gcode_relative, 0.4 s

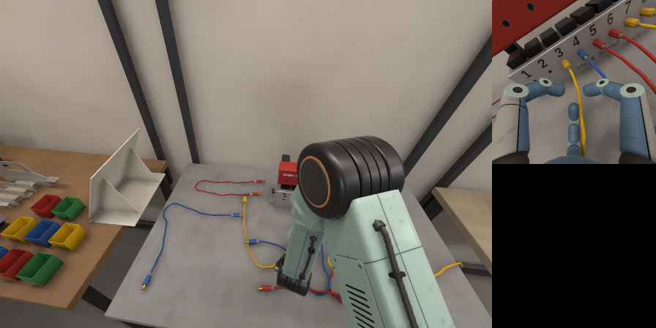R 488 73 929, 89 -23 -38, -45 -49 -75, 30, tips 0 -23 132, 20 12 133, -20 11 133. Base. Camera 53 222 1565, 75 11 -66, 14 -99 0

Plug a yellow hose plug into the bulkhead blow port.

G91 G1 X-13.2 Y10.7 Z9.9 A0.0 B0.0 C0.0 S30.1
M100 (middle) -0.2 1.0 0.1
